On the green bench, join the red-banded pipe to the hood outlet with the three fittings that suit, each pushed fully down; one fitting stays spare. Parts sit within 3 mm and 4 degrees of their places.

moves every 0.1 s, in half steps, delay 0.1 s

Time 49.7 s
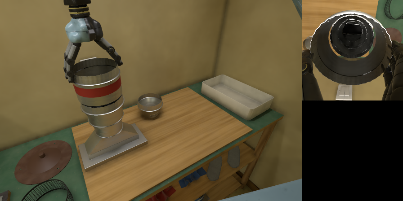C534 R445565402500600500413500451152t500399671i530588679m500593675r470587678e537462341

hold
R501498498t500522509i500483505m500496502r500478505
hold
R501498498
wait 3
R503500499
R505504498
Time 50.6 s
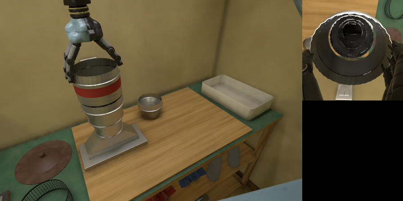C534 R445565401500600500413500451152t500399671i530588679m500593676r470586679e537462340

R505508498
R503510499
R500512500
R500510500t500521509m500497501r500477506
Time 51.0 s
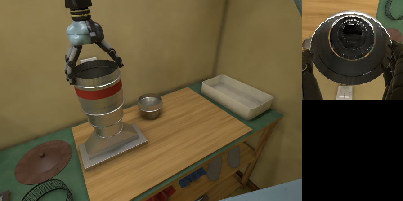C534 R445567401500600500413500451152t500399671i530588679m500593676r470586679e537462341

R500510500
R501508498
R501510498
R500510500
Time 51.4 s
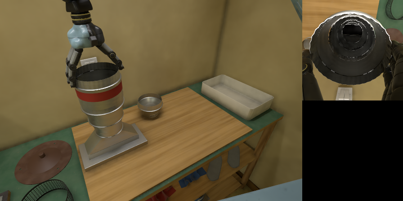C534 R445569401500600500413500451152t500398670i530587679m500593676r470586679e537463341

R500510500
R500510500
R500510500
R500510500
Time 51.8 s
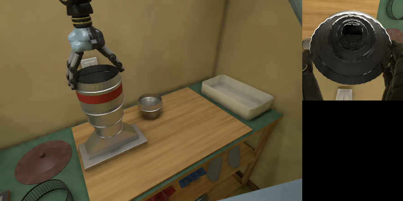C534 R445572401500600500413500451152t500398670i530587679m500593676r470586679e536464342

R500510500
R500510500
R500510500
R500510500
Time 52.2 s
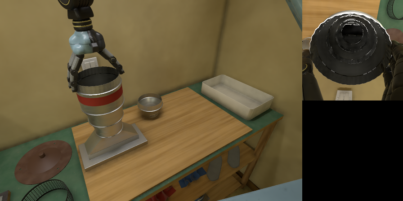C534 R445574401500600500413500451152t500398670i530587679m500593676r470586679e536464343

R503510499
R503514499m500499500r500477505
R502518501
R502498501
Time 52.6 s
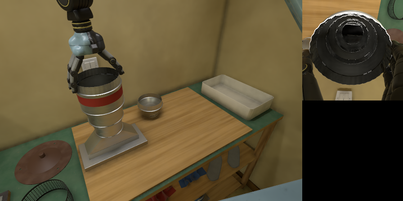C534 R445575401500600501413501451152t500398670i530587679m500593675r470586679e535465343

Rt500528511i500486504m500492503r500485504
hold
hold
hold
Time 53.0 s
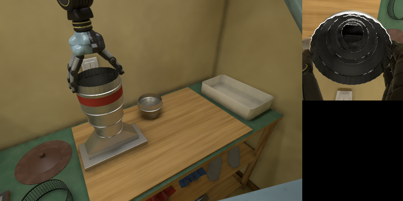C534 R445575401501600500413501451152t500399670i530587679m500592675r470586679e535465343

hold
R499498502
hold
R497502501
R500506500
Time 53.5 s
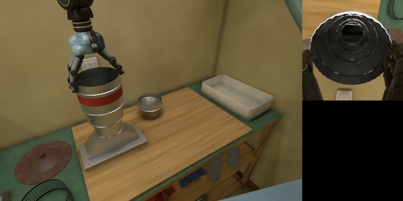C534 R445575402501600500413501451152t500399671i530588679m500592675r470587679e535465343

R500504500
R500500500i500484505m500493503r500483504
hold
R500498500
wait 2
R500500500t500520509i500488504m500495503r500487504
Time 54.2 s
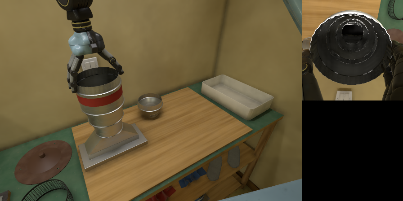C534 R444575401501600500413501451152t500399671i530588679m500593676r470586678e535465343

Rt500506503i500496501m500498500r500496501
Rt500499500i500501500m500500499r500501500
Rm500501500
Ri500501500r500501500
Rt500501500m500501500
Rt500499499i500502499m500503500r500503500
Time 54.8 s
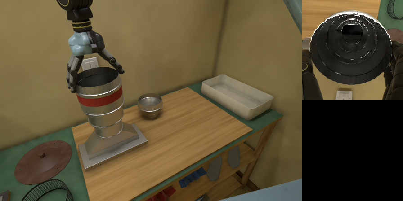C534 R444575401500600500413501451152t500396669i530590678m500594675r470589678e535465343

Rt500498499i500507497m500505498r500508497
Rt500497498i500512493m500506497r500510495
Rt500497497i500512492m500507495r500511493
Rt500497497i500510493m500507495r500510493
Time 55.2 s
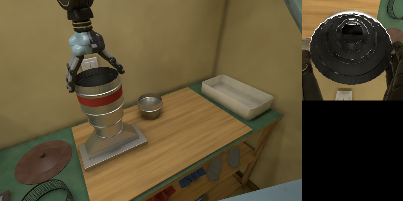C534 R444575401500600500413500451152t500394668i530598674m500600673r470597675e535465343

Rt500498498i500505496
Rm500502498
hold
Rt500498499i500503498m500502498r500503498
R502488501t500495497i500506496m500505496r500505496
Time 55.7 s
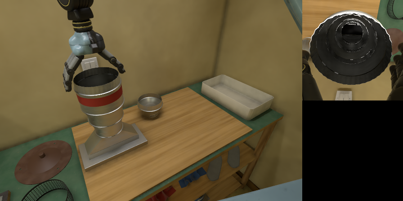C534 R444575401500600500413500451152t500392666i530605668m500605669r470605669e535465343

R502474501m500505496
R501448498t500497497
R504428495
R523416476
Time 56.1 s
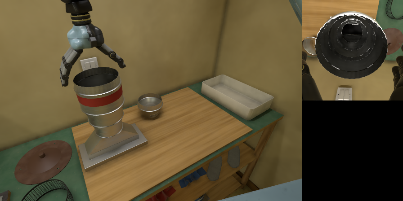C534 R445570401500600500413500451152t500388663i530610665m500610665r470610665e536463342

R545420456
R558442442
R558464442
R543486455
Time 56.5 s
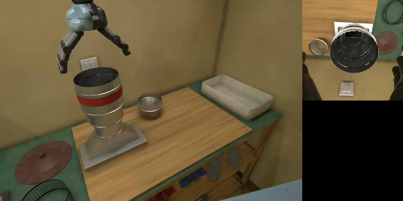C534 R453554392499600501413500451152t500387662i530611665m500610664r470610665e545454332

R529494472
R515498488
hold
hold
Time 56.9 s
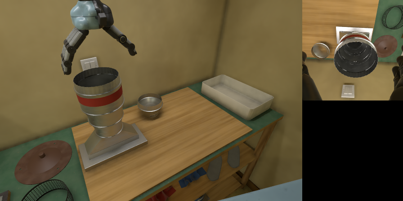C534 R458552387500600501413500451152t500387662i530611665m500610664r470610665e550449325

hold
hold
hold
hold
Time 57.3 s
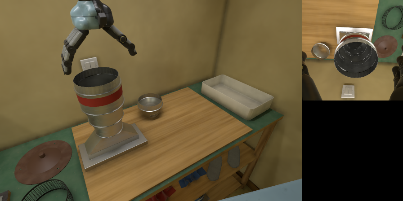C534 R458552387500600500413500451152t500387662i530611665m500610664r470610665e550449325

hold
hold
hold
hold
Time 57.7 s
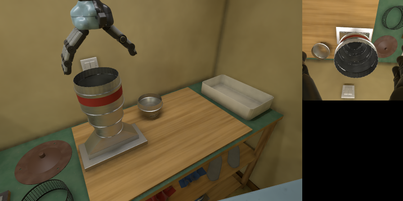C534 R458552387500600500413500451152t500387662i530611665m500610664r470610665e550449325

hold
